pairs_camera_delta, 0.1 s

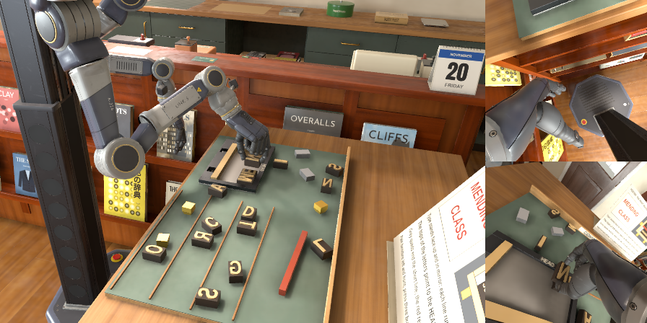R 30 -12 1147, 0 87 50, 95 15 -27, 23, tips 15 20 124, 15 72 125, 7 44 65, -9 41 58, -21 40 53. L -268 -65 1384, -56 79 25, -82 -50 -27, 96, tips 15 12 123, 21 -106 124, 4 -106 125, -13 -107 122, -28 -104 102. Base. Camera 645, 3 -86 -51

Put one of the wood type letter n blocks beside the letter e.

R: position x=-6 y=+0 z=+12 rotation rx=+0.4 ry=-1.9 rz=-1.1 grip=-15 thumb thumb_x=+1 thumb_y=+12 thumb_z=-2 index index_x=+2 index_y=-13 index_z=-3 middle middle_x=+0 middle_y=+1 middle_z=-2 ring ring_x=-1 ring_y=+1 ring_z=-2 little little_x=+0 little_y=+1 little_z=-1 | L: position x=+0 y=+0 z=+0 rotation rx=+0.0 ry=+0.0 rz=-0.1 | base forward=+0 left=+0 turn_left=+0.0
